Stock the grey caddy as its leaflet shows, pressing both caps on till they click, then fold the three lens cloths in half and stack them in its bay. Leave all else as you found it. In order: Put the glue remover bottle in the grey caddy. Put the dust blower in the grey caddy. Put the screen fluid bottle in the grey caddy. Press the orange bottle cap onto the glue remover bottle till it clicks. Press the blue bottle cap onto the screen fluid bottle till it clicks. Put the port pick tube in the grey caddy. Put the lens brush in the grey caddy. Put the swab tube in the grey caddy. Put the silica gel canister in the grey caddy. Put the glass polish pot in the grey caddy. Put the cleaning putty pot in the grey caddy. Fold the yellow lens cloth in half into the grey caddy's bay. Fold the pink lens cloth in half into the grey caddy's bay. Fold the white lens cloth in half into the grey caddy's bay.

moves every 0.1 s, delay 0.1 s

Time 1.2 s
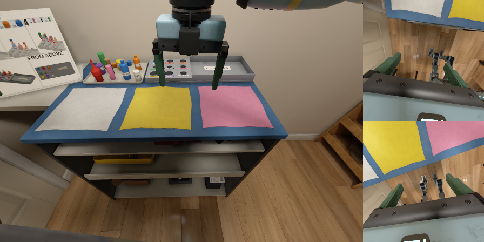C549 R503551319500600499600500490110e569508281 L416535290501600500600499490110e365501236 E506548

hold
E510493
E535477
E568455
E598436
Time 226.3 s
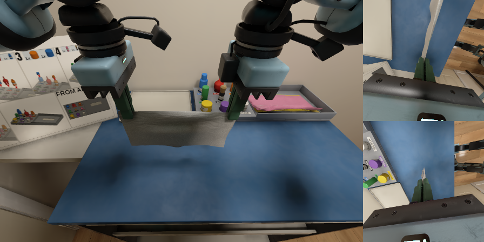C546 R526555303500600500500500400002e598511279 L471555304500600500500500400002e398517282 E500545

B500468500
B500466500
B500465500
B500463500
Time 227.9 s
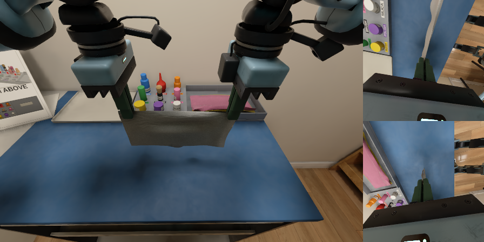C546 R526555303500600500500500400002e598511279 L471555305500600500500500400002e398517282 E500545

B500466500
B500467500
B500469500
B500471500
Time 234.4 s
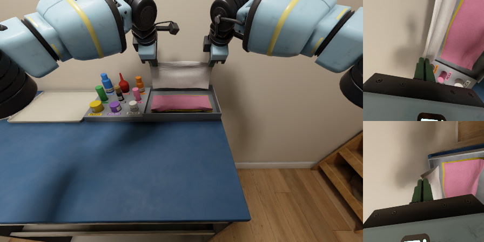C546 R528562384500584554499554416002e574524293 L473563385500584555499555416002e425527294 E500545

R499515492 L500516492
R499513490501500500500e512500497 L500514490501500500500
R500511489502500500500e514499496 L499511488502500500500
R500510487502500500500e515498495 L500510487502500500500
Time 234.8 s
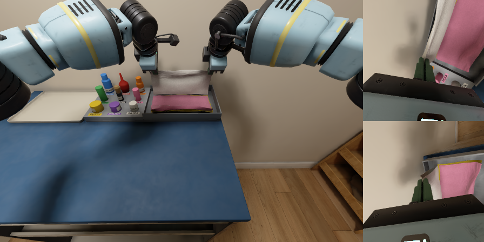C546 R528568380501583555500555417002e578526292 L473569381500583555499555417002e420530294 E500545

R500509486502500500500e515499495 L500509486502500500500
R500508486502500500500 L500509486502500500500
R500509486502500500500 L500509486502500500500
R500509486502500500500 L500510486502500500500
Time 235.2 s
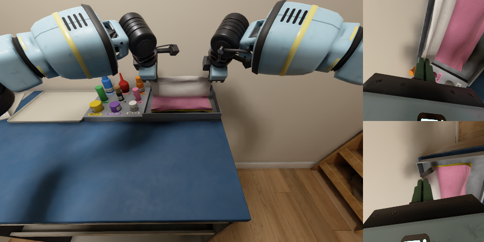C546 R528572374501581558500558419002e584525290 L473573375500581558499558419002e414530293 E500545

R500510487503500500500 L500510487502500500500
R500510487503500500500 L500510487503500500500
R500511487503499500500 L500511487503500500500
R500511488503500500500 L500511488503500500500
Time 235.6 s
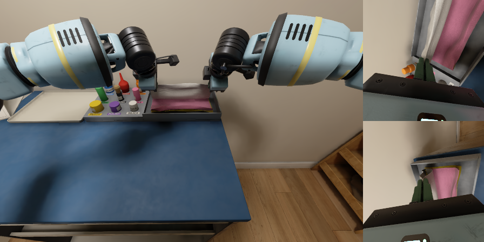C546 R528577369501579562500562421002e589526289 L473577369501579561499561421002e409532291 E500545

R500512489502500501500 L500511489503500500500
R500512489502500500500 L500512489503500500500
R500513489503500500500 L500513489503500500500e494501498
R499513490503500500500 L499513490502500500500e495502499
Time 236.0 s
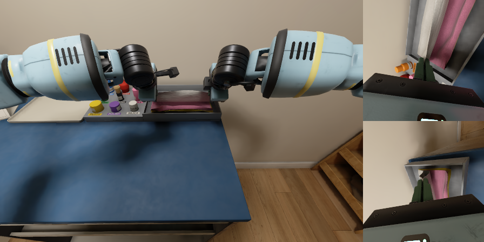C546 R528582363500576565500565424002e592528288 L473582364501576565499565424002e405534290 E500545

R500514491502500500500 L500513491502500500500
R500514491501500500500 L500515491
R500512492501500500500e501501500 L500513492501500500500
R500511493501500500500e501501500 L500511494501500500500
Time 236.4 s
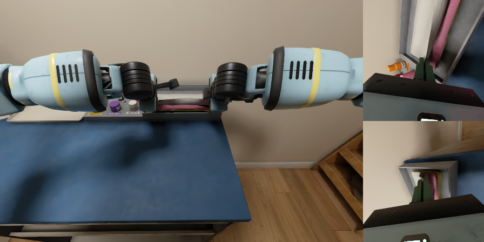C546 R528587359500574567500567426002e594530288 L473588360501574567499567426002e403536290 E500545

R499508496 L500507496
R500506498501500500500 L499506497
R500502499
hold
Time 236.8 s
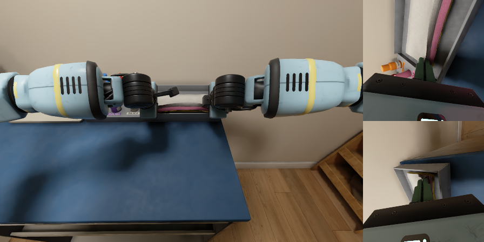C546 R527592357500573568500568427002e595532288 L473592358501574568499568426002e402538290 E500545

hold
L500500500501500500500
R500499498
R501499496 L500500498
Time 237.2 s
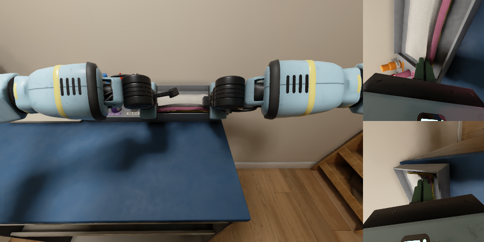C546 R528592357500573568500568427002e595532288 L473592358501573568499568427002e402538290 E500545

R501499496 L500499497
R500499496499501500514 L500499498501500500514
L500499499
R500500499500500500500
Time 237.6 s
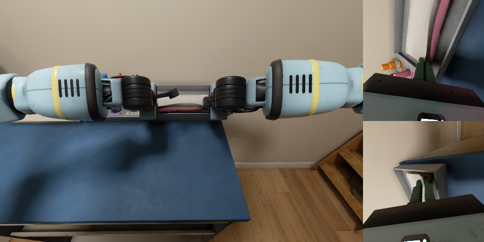C546 R528591355501573568499568427015e595531288 L473592357501573569499569427009e402538290 E500545

hold
hold
hold
L500500499
R500499498 L500499496
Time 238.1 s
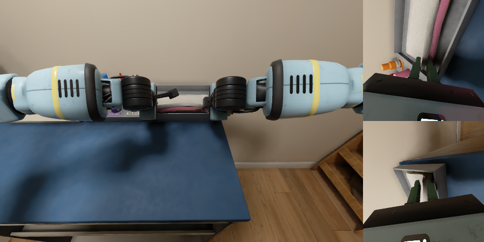C546 R528591355501573568499568427016e596531288 L473592357501573569499569427016e402538290 E500545

R500497496 L500497494
R500494494 L500495492
R500492492 L500493491
R500490491 L500491490
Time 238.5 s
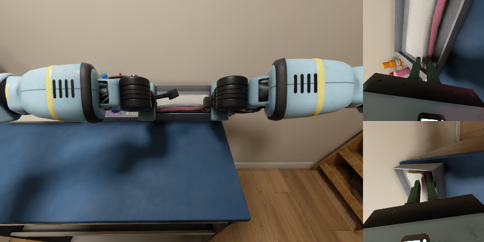C546 R528590353501573568499568427016e596531287 L473590354501572569499569428016e401538289 E500545

R500489491 L500489491
R500488491 L500487491
R499488491 L500487491
R500488493 L500489492
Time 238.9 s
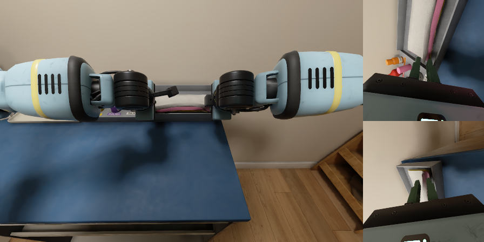C546 R528585349501573568499568427016e598528286 L473585350501572569500569428016e399535288 E500545

R500490494 L500491494
R500495497
hold
L500500500
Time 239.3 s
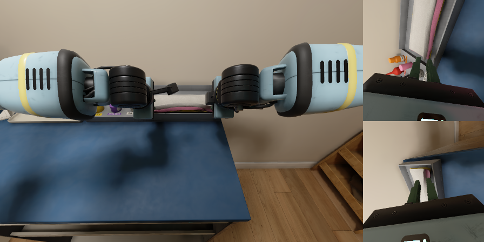C546 R528581347501573568499568427016e599526285 L473582348501572569500569428016e398533287 E500545

hold
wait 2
R500497496499500500503 L500497497499500501503
R500493492498500500513 L500493492497500501513
R500487484496500500500 L500487484495500500500
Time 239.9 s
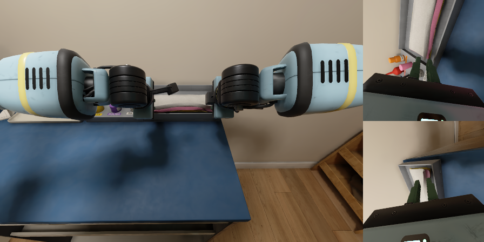C546 R528581346501574567499568426019e599526284 L473582347500573568499568427019e399533287 E500545

R500483477494500500515e504485493 L499483478493500500515e496485494
R502482471492500500500e506483490 L497481471492500500500e496483494
R504483465491500500518e509485489 L495483465491499500518e492486492
R507489462490500500500e511489489 L492489461490500500500e489490490
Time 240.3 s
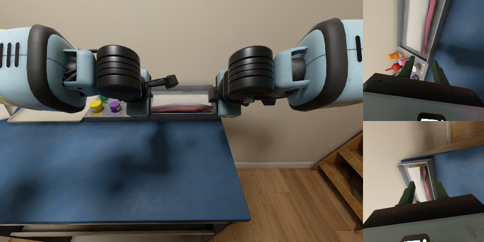C546 R528574337500579561499561421044e601520281 L472574338500579561499561421044e397527285 E500545

R510495461490500500519 L489495460490500500519e488493490
R512499460490500500500 L487498460490500500500e486495489
R512499460490500500519 L487498459490500500519
R512499460490500500500 L487499459489500500500
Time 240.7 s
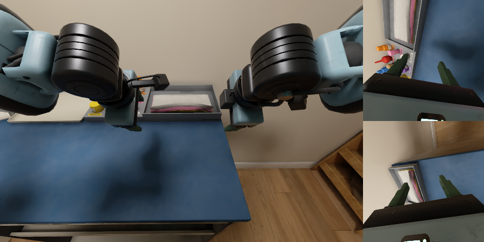C546 R532571320500587549499549413078e607516276 L468571321500587549499549413077e391523281 E500545

R512500461490500499515 L486499460490500501515
R511500464491500499500 L488499464491499500500
R509500470492500500503e511496489 L490500469492499500503
R507500479494500500500 L493500478494500500500
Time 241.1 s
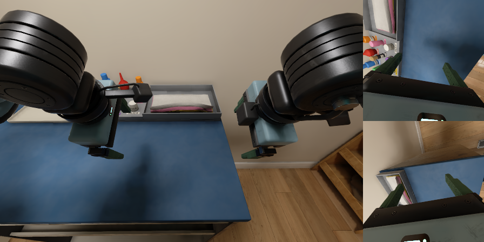C546 R537570303500593537500537407107e613516271 L462570304500593536499536407106e385523276 E500545

R504500487 L495500488496500500500
R501500494498500500500 L498500495
hold
hold
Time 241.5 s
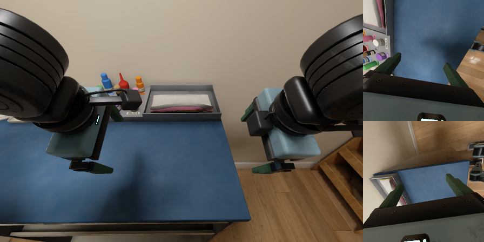C546 R539570296500595531500531405110e615515269 L460570297500595531500531405109e383523274 E500545

L500500500
hold
hold
hold
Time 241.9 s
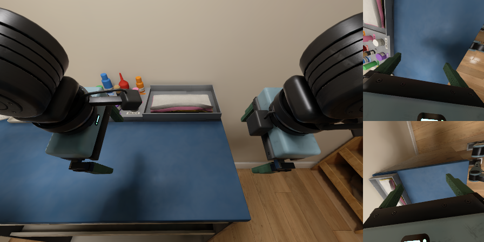C546 R539570296500595531500531405110e615515269 L460570297500595531500531405109e383523274 E500545

hold
hold
hold
hold
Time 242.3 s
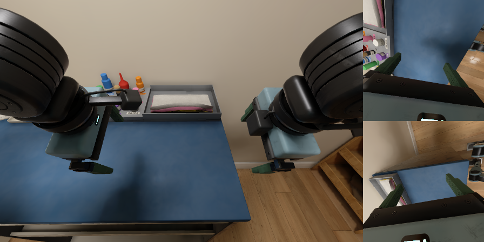C546 R539570296500595531500531405110e615515269 L460570297500595531500531405109e383523274 E500545

done
